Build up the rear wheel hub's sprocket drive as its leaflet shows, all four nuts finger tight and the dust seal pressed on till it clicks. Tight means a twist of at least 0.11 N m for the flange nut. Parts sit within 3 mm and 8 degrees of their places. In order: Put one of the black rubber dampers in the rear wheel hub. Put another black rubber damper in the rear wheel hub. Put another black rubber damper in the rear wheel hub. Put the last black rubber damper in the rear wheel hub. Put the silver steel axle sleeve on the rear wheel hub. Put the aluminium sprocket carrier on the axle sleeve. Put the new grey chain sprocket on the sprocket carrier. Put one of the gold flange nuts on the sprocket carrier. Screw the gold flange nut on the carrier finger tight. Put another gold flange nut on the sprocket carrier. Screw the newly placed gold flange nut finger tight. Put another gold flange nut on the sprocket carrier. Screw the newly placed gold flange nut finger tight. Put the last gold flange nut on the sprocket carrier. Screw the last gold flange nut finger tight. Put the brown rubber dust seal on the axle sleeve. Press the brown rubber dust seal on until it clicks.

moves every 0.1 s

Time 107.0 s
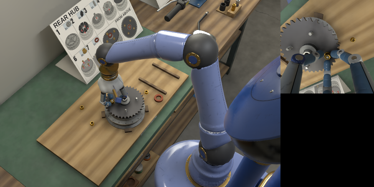C554 R473763434501600500401501516020t500482646i516509646m485509647e538663403

R500500500500490500500
R500500500500492500500t500504500m504497500
Rt500504500i496498500m502499500
Rt500503499i496498498m506497497
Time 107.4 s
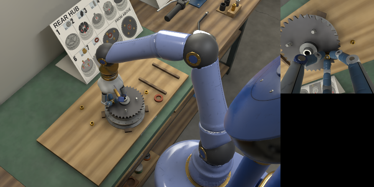C554 R473763434501600500400501505011t500487647i512507647m487507647e538663403

Rt500511494i485491491m517491490
R500502500t500518489i477487483m525486482
R500503500500504500500t500516490i479488485m523487484
R500503499500521500500t500512493i483491489m519489487
R501505499499539500500m516491489
